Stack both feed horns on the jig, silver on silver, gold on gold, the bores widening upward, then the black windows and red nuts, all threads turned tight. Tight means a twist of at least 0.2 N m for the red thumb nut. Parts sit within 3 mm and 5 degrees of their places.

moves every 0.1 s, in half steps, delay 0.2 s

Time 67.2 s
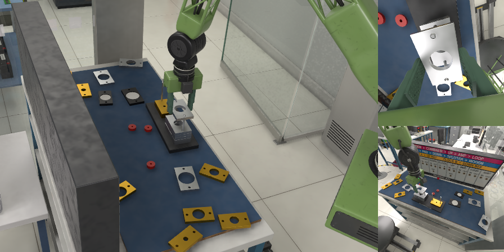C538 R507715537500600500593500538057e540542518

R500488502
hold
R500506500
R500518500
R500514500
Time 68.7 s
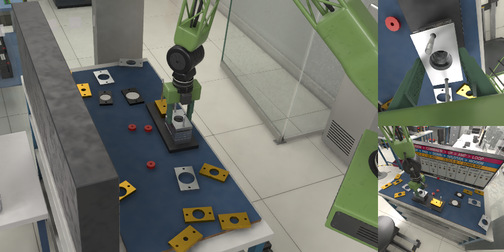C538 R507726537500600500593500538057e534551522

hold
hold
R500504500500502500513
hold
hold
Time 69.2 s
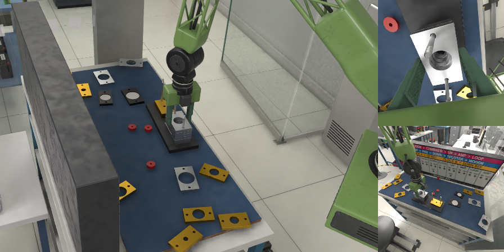C538 R507727537500600500593500537058e533552522

hold
R500484500
R500460500
R498432504502498500500
R493412513500496500500
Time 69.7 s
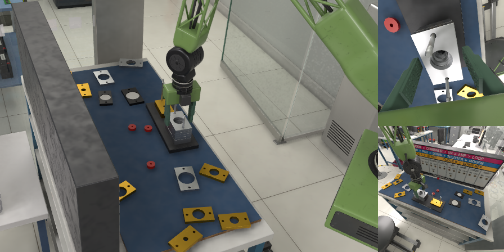C538 R507727537500600500593500537071e534552522

R482418533500490500500
R467446563500484500500
R454478582500478498500
R451500590500476498500
R449508592500474500500
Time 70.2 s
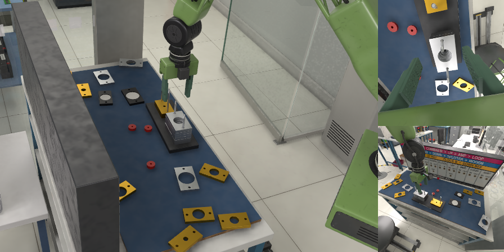C538 R501707547500600501589500546071e544539519

R449512594500474502500
R449514592500476502500
R449512592500476500500
R449512592502474500500
R451514592502474500500
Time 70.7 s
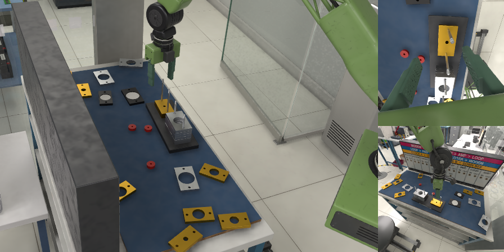C538 R488710572500600500576500565071e542550533

R453512592500474502500
R453514594500474502500
R457516595500472500500
R457516595502472500500
R459516597502472502500
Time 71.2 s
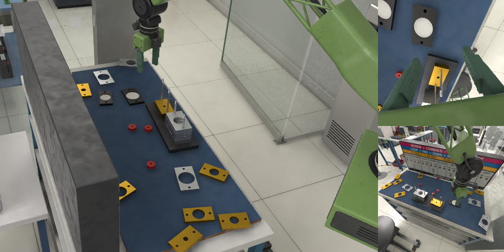C538 R475713598500600500557500582071e538565546

R461514597500470502500
R463516597500468502500
R463518599502468500500
R465518599502470500500
R465520599500470502500
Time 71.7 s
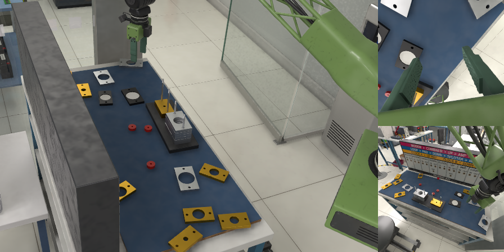C538 R464717625500600500531500595071e535585560

R469528593500468502500
R472542584502468502500
R479552562502472500500
R489554535502480500500
R495540514500488502500
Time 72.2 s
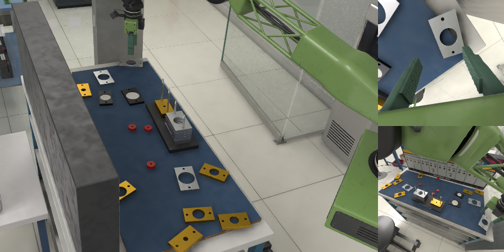C538 R456725649500600500501500600071e532615573

R498518502500496502500
hold
hold
R498500500
R498514502
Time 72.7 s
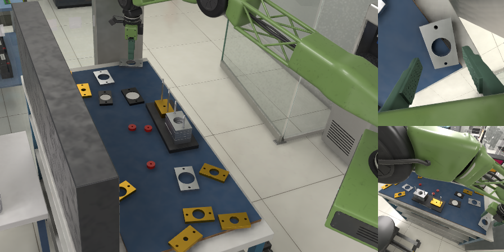C538 R455732652500600500494500600071e531628576

R498534500
R498548500
R500544500
R500534500
R500524500
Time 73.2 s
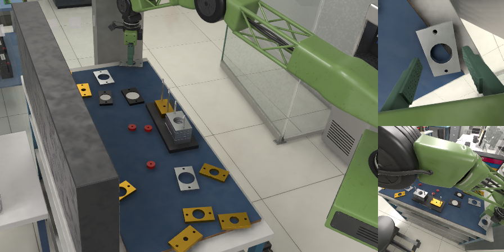C538 R454739653500600500494500600071e530632576

R500516500
R500508500
hold
R500500500500500500460
R500500500500500500460
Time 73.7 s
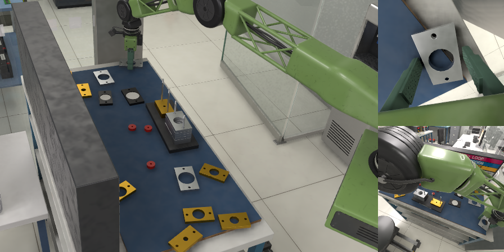C538 R454744653500600500494500600071e530637577

R500500500500500500460
R500500500500500500460
R500500500500500500490
R500500500500500500490
R500500500500500500490
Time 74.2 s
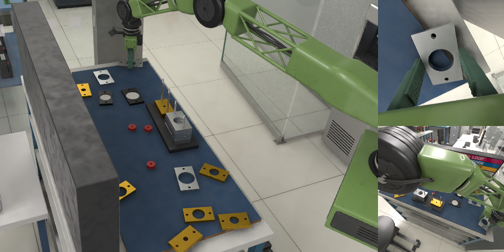C538 R454744653500600500494500600057e530637577

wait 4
R500472500
R502444500
R505416490500504500500
R508408477500508500500
R515416453500516500500
R523436432500524498500
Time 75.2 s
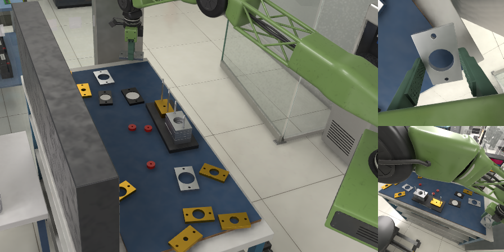C538 R455731651500600500496500600057e531628576

R528458418500530498500
R531470407500534500500
R533474401498534500500
R535474401498534498500
R535476403498534498500
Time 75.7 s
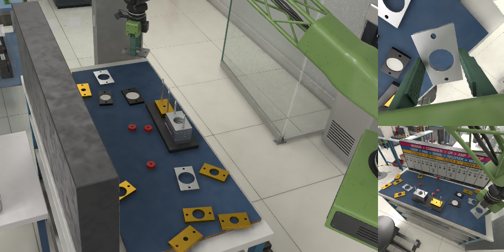C538 R462717630499600501522499598057e534595565

R537476403498532500500
R539476403500530500500
R541478405500530498500
R541480405498528498500
R545480406498526500500
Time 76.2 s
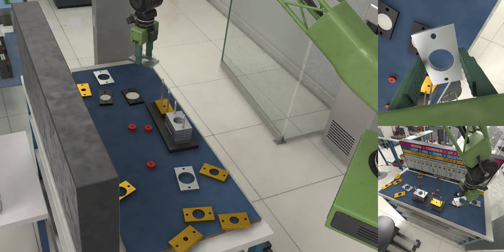C538 R472711604499600501551499586057e537571551

R547480406498526500500
R547482406500524498500
R549484408500522498500
R549482408498522500500
R551482410498524500500
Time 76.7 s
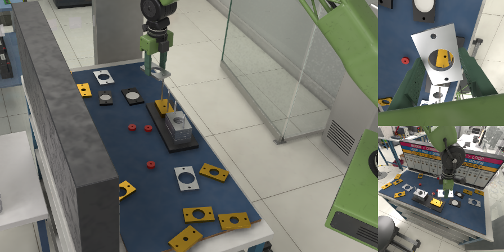C538 R483706580500600501569500573057e542553537

R549484410500522498500
R549482408500522498500
R549482408498522500500
R550496412498524500500
R544514420500526500500
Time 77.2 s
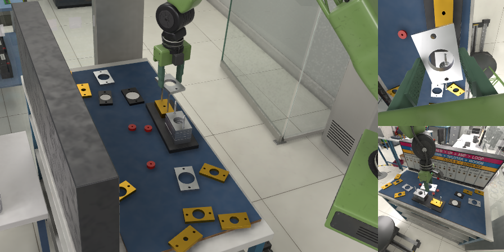C538 R498701552500600501584500554057e547539523

R530534444500522498500
R516544471498514498500
R505534492498508500500
hold
hold
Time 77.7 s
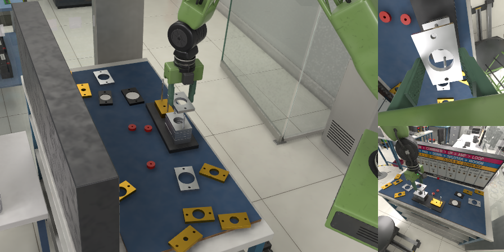C538 R507708537500600500592500538057e545537515

hold
hold
R500500500
R500502500
R498508500
R498512502
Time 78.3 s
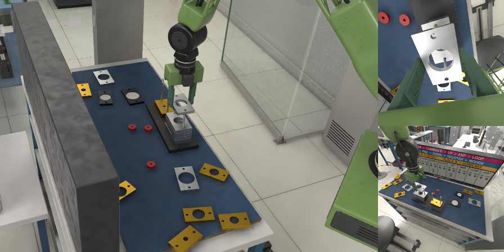C538 R507709537500600500593500537057e544538516

R498516502
R500518500
R500524500
R500522500
R500512500
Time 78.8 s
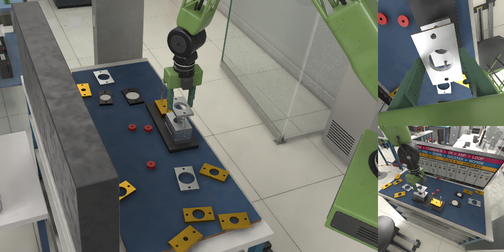C538 R507712537500600500593500537057e542541517

hold
hold
hold
R500518500
R500536500
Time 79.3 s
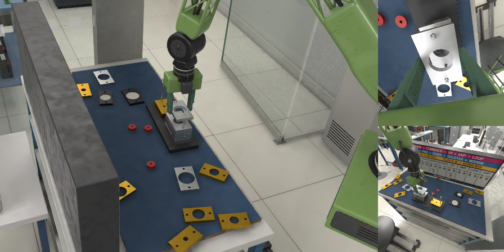C538 R507715537500600500593500537057e540543518

R500542502
R502532500
R500520500
R500512500
hold
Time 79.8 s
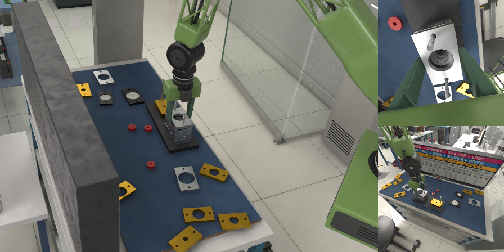C538 R507723538500600500593500537057e536549521

hold
R500504500500500500513
hold
hold
hold
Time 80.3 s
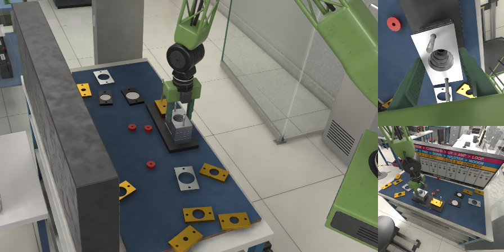C538 R507725538500600500593500537061e535550522

R500482500
R500456500
R493432509
R478418522500498500500
R457432543
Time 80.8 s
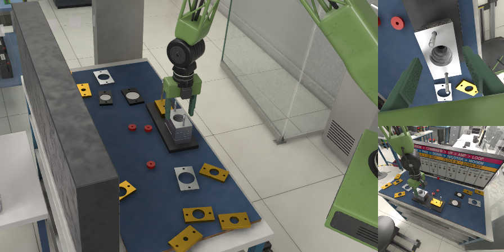C538 R507721538500600500593500537071e537547520

R437466563
R423498576
R420512578500498500500
R424512578
R424514578500498500500
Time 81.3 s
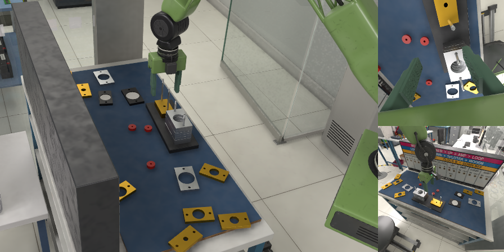C538 R491708553500600500592500538071e542543522

R422516578
R422516578502498502500
R424516578502498502500
R424516580
R426516582500498502500
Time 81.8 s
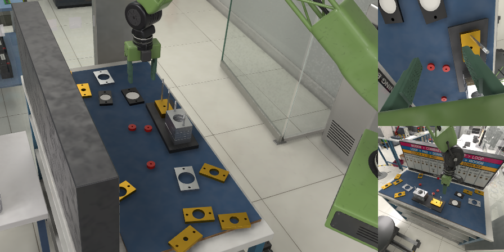C538 R471712574500600500592500540071e534558532

R426518582
R428520582502498500500
R428522582502496500500
R430522583
R432520585500498502500
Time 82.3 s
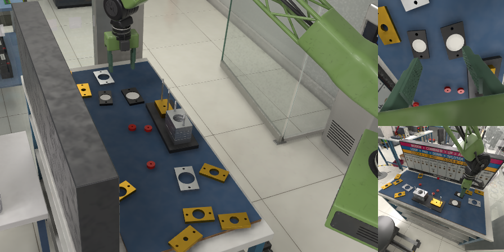C538 R450716597501600500591499542071e526579543

R434530581
R439544573502498502500
R454556556502498502500
R474558530
R491544513
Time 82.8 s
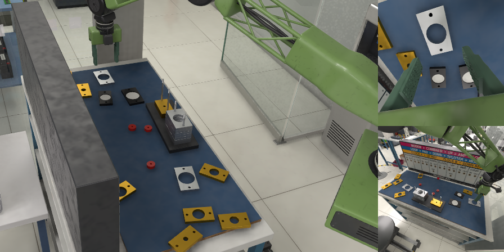C538 R433725618501600500590500544071e518610554

R496520504
R500504500500498500500
R500500498
hold
R500512500
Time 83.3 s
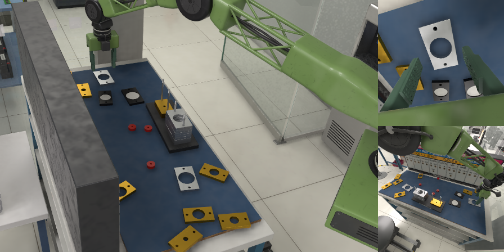C538 R431732621500600500589500545071e516623557

R500534500
R500548500
R500544500
R500532500
R498524500
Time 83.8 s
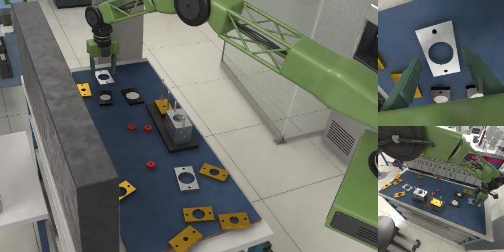C538 R431739621501600500589500545071e515627557

R500516500
R500508500
hold
hold
R500500500500500500460
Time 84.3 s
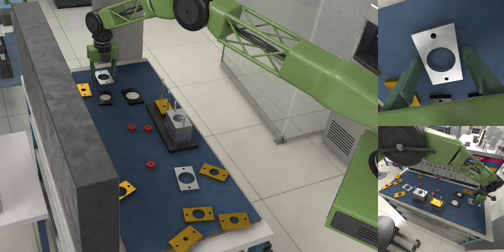C538 R431744621500600500589500545071e515631558

R500500500500500500460
R500500500500500500460
R500500500500500500460
R500500500500500500490
R500500500500500500490
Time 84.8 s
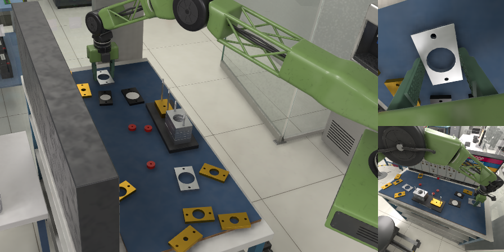C538 R431744621500600500589500545058e515631558

R500500500500500500490
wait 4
R500472500
R502440498
R509412489
R518406477
R533418457500502500500
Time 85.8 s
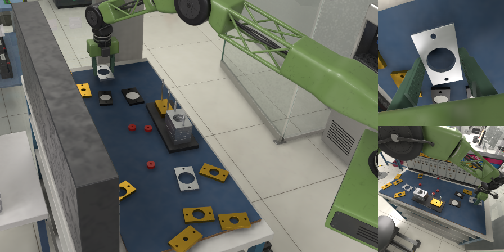C538 R431736620500600500589500545057e515626557

R550440438
R561460425500502500500
R566472419
R568478417498504498500
R570480419
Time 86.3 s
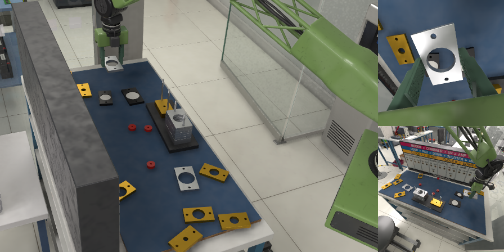C538 R443719605499600501590500544057e521594549

R572480418500502498500
R572480418500502498500
R572482418
R574484422498502498500
R574484422498504500500
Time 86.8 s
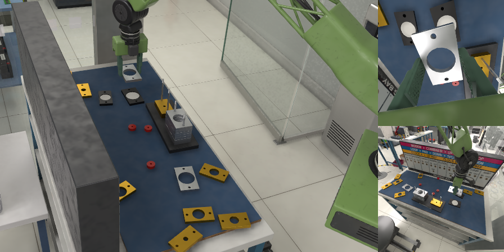C538 R463713582500600501591500541057e529569538

R574484422
R576486422
R577486424500502498500
R577486424
R577486424
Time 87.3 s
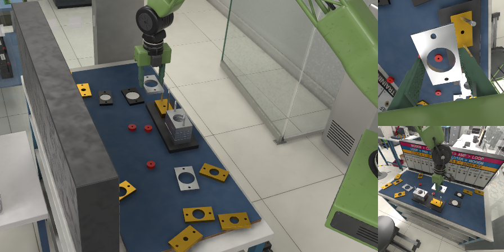C538 R483709561499600500592501540057e537551528

R575486424
R573488426498502498500
R558502442
R537520463500502500500
R517520483
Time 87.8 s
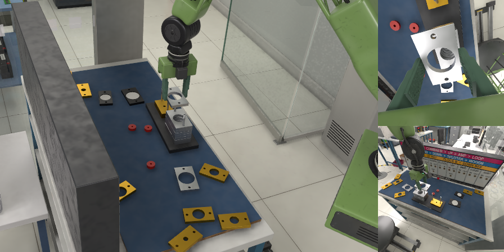C538 R503706541500600500592500538057e545538517

hold
hold
hold
hold
hold
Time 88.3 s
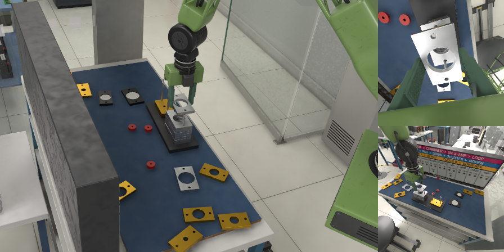C538 R507709537500600500593500538057e544538516

R500502500
R500504502
R500506502
R500508502
R498514500
R500518500
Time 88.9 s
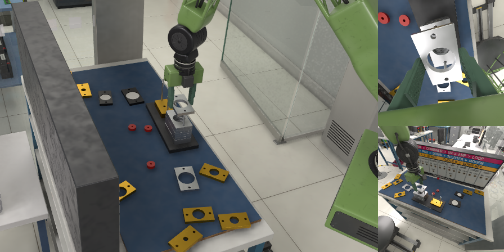C538 R507710537500600500593500538057e544539516

R500522500
R500524500
R500516500
hold
hold
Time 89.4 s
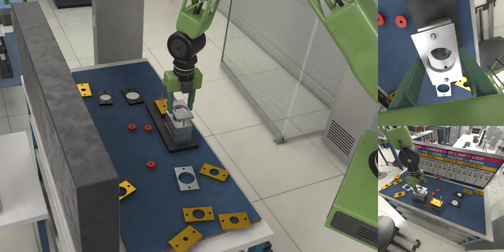C538 R507715538500600500593500538057e540542518

hold
R500520500
R500536500
R500536500498500498500
R500518500
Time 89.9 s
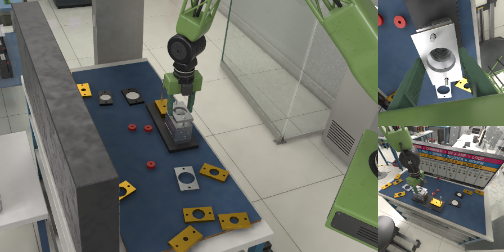C538 R507717537500600500593500538057e539544519

R500506500
hold
R500502500500500500500
hold
hold
R500504500500500500513
